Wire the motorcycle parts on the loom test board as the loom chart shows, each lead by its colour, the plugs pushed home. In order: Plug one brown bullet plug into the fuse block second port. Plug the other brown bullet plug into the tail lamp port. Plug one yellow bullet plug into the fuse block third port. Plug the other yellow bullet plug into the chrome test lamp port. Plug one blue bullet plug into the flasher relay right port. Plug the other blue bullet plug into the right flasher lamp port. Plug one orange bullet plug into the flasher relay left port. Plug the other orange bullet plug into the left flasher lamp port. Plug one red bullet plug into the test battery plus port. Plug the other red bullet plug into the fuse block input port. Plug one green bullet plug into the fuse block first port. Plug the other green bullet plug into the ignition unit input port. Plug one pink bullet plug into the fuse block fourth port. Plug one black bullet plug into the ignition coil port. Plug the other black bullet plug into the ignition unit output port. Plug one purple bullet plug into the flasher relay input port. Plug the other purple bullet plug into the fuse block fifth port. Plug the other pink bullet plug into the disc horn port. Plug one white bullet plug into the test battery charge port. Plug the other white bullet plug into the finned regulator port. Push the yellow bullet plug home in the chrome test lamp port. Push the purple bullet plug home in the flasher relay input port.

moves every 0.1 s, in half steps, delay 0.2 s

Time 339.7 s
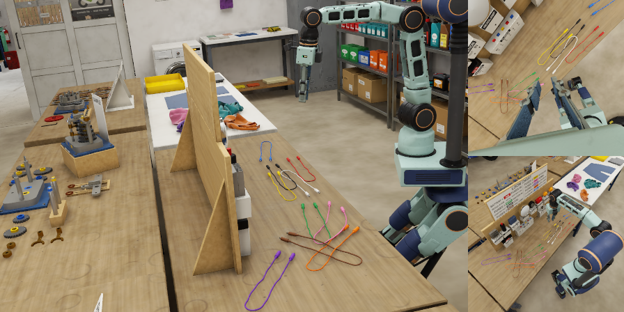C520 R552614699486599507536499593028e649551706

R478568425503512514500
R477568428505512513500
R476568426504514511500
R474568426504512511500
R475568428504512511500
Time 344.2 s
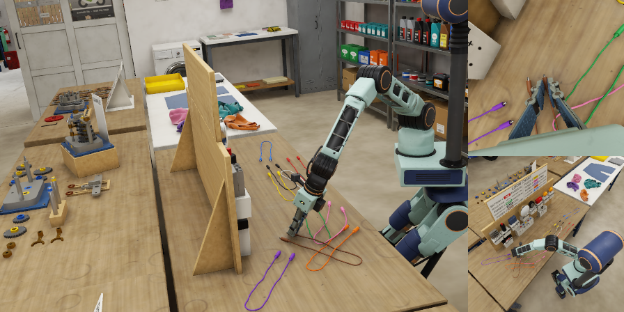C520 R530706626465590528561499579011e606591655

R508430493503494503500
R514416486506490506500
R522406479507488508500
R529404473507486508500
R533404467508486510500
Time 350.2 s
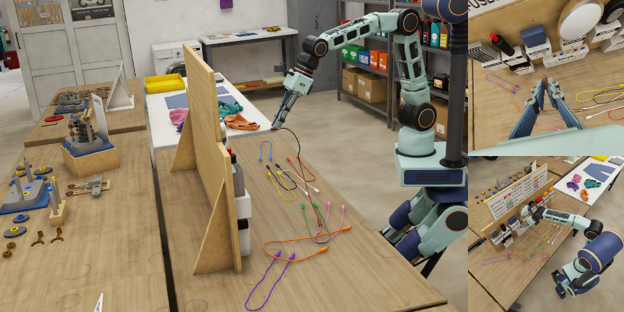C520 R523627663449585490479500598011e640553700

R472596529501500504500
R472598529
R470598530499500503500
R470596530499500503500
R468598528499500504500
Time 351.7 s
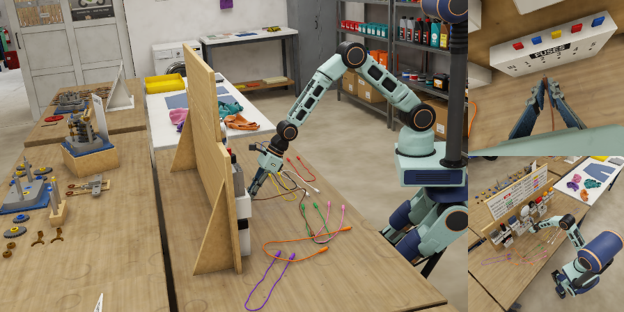C520 R494696678444582488479500598011e596578699

hold
hold
hold
hold
hold
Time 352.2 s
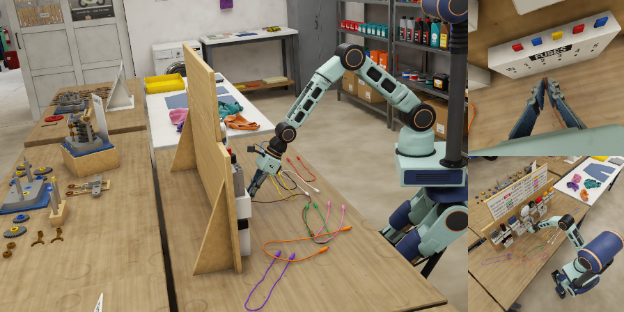C520 R494696678444582488479500598011e595578698

hold
hold
hold
R492498501501500496500
R484496503503500490500
R480496503502500489500
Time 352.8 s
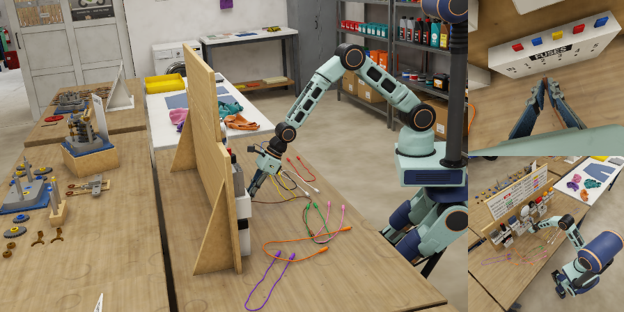C520 R493696678445583489479500598011e595578699

R482496502501502491500
R482496502501502491500
R481496500
R482498498501500497500
R484500497
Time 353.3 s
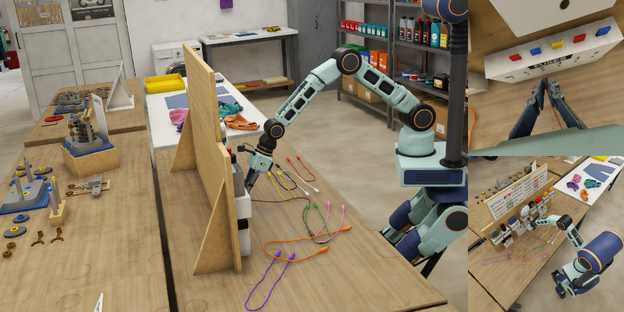C520 R488695679452587491480500598011e591582699

R482500496
R482498496
R479498495
R475496494
hold
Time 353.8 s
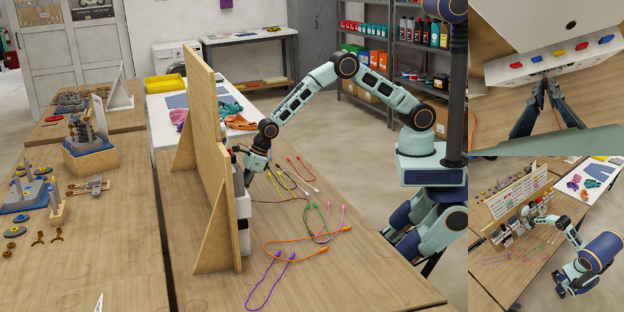C520 R485695678454589491480499598011e589585698

hold
R486496496
hold
hold
R495498498
R504498499
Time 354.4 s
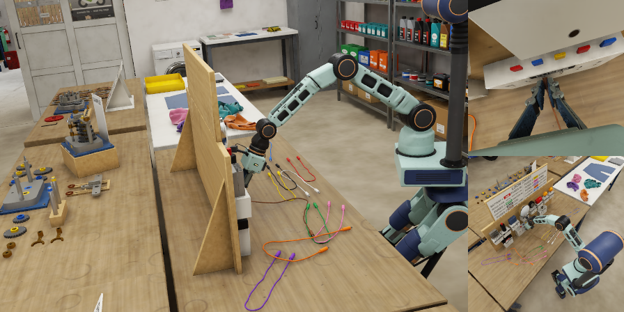C520 R484695678455589491480499598011e588586698

R504498501
hold
hold
hold
hold
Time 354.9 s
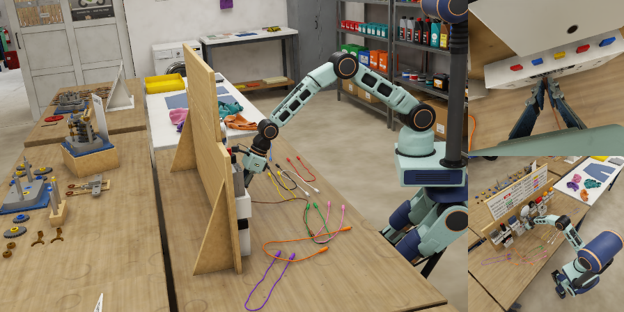C520 R484695678453588491480499598011e589585698

R504498501500500500517
hold
hold
hold
hold
hold
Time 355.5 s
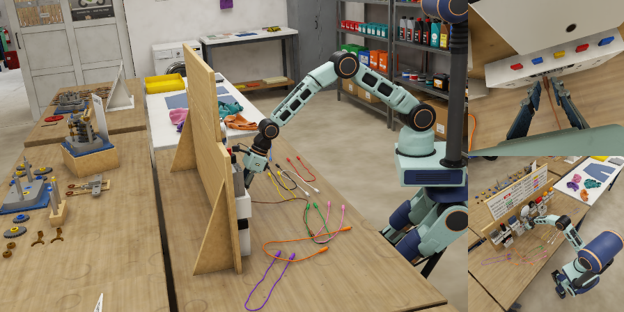C520 R485695678453588491480499598028e590585698

R507494502
R520482503
R536472500500494500500
R550470493500484500500
R556474485498474501500
R551482476499468503500
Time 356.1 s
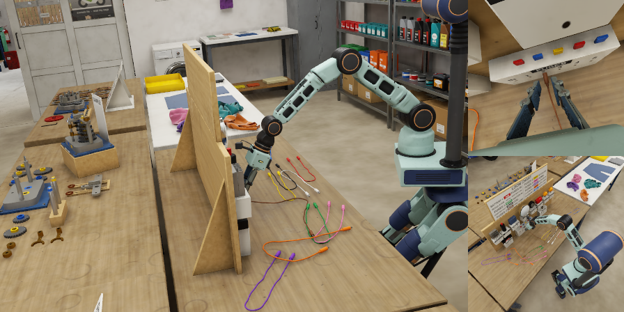C520 R490691678453587489476499597028e595578701

R547488471499464503500
R548492466498464501500
R547494464498464501500
R544496461498464501500
R542496462498464501500
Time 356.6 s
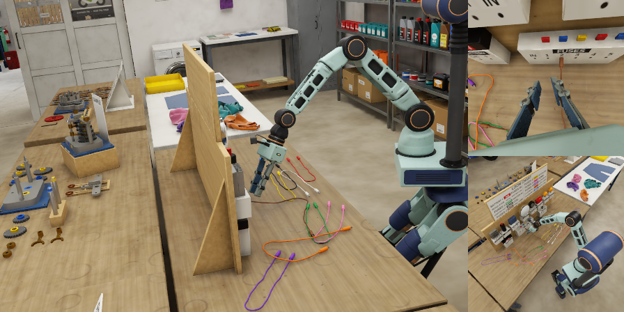C520 R505687671456586474448499585028e601573714

R542498462498464501500
R541500460498464501500
R540500458498466501500
R540502458496466499500
R540502458496464499500
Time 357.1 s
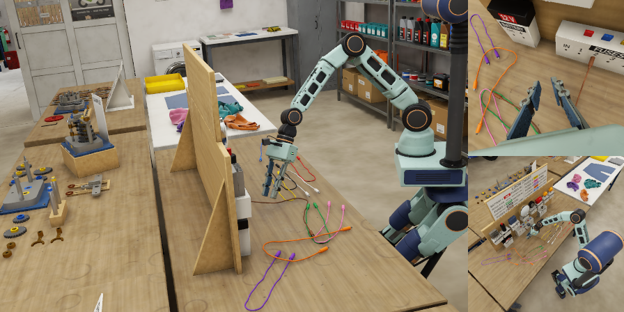C520 R516686660466585460422498563028e601574723

R540502458498464501500
R538500457498464501500
R540502456497464499500
R539504459496466499500
R540504456496464501500
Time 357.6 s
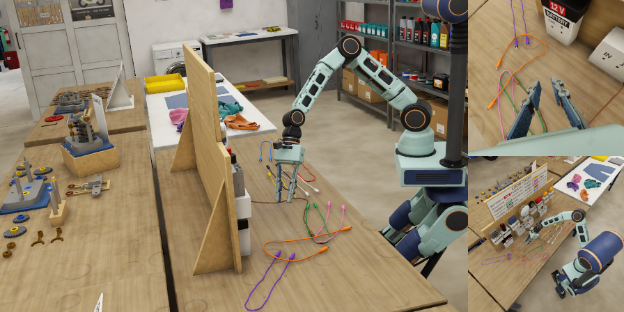C520 R528686648481584450406499533028e597579730

R538504457498464501500
R538504457497466499500
R538506457496466499500
R535508460497468499500
R533512461497472499500
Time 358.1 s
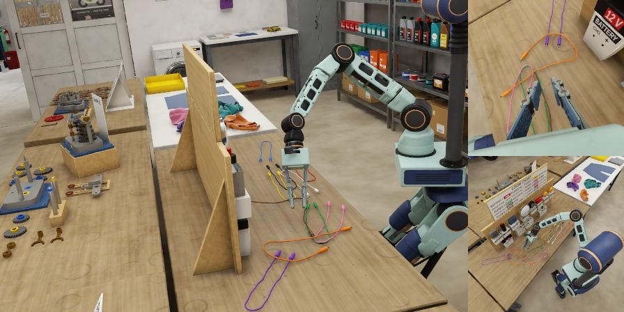C520 R538687637499583444400499500028e591587731

R524516472498480501500
R514520486498490501500
R506518494500496500500
hold
R500502500
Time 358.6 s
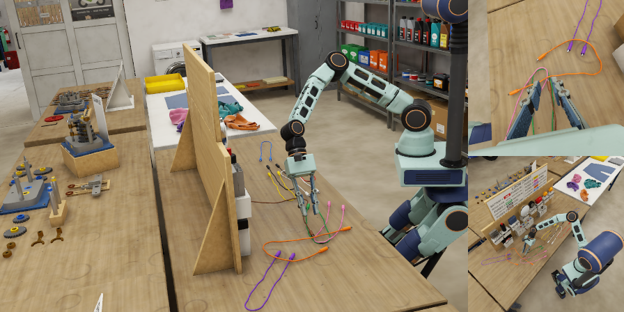C520 R545692629510582444402499481028e586593729

hold
hold
R499518498500502500490
R499538496
R499548496500502500500
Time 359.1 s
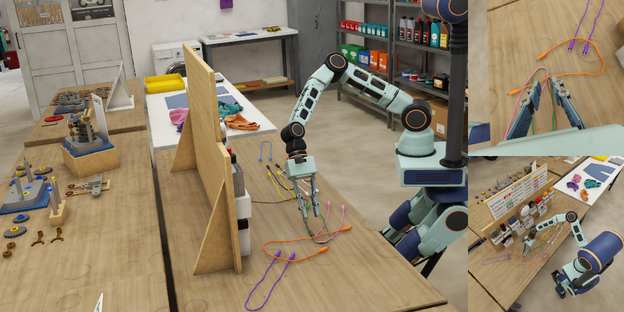C520 R545694629510582444402499482028e586593728

R499548498
R500542500500502500500
R499532498
R500522500
R500512500
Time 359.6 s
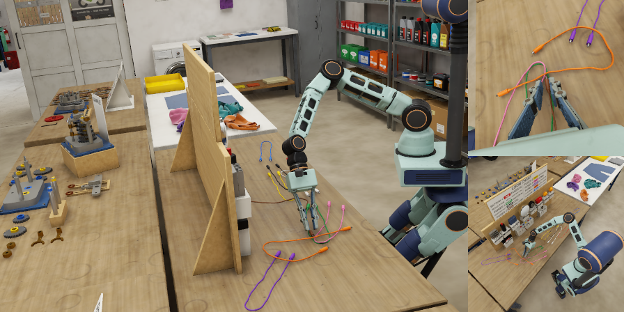C520 R545706628509582444401500483018e582600727

R501506502
hold
R501506502
R501506502500500500482
hold
